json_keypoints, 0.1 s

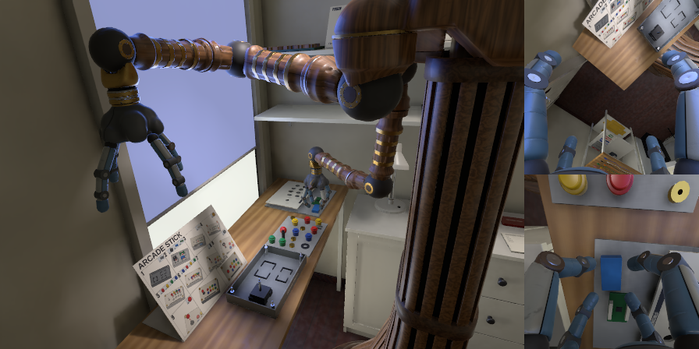R 450 -504 903, 0 0 -100, 75 -66 0, 74, tips 0 -47 179, 46 0 178, 0 47 179, -46 0 179. L 526 486 1450, 0 0 -100, 0 -100 0, 195, tips 0 110 179, 110 0 179, 0 -110 179, -110 0 179. Base. Camera -27 914 1722, 45 -80 -39, -88 -47 -7
{"right": {"points": [450.7, -504.3, 1023.0, 414.9, -473.0, 903.2, 485.4, -535.2, 902.8], "thumb": [0.0, -46.7, 179.0], "index": [46.5, 0.4, 178.5], "middle": [-0.4, 46.8, 179.1], "ring": [-46.4, 0.1, 178.7]}, "left": {"points": [526.0, 485.7, 1570.1, 525.7, 378.1, 1449.9, 525.8, 593.5, 1450.2], "thumb": [0.0, 109.8, 178.8], "index": [109.9, 0.0, 178.8], "middle": [0.0, -109.9, 178.8], "ring": [-109.9, 0.0, 178.8]}, "base": [0.0, 0.0, 0.000]}

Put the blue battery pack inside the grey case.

{"right": {"points": [449.6, -504.7, 1006.1, 413.9, -473.3, 886.3, 484.4, -535.6, 885.9], "thumb": [0.0, -46.3, 179.0], "index": [46.1, 0.0, 179.2], "middle": [-0.4, 46.9, 179.0], "ring": [-46.5, 0.1, 178.7]}, "left": {"points": [525.9, 485.7, 1570.0, 525.7, 378.1, 1449.9, 525.9, 593.5, 1450.1]}, "base": [-0.1, 0.0, 0.000]}
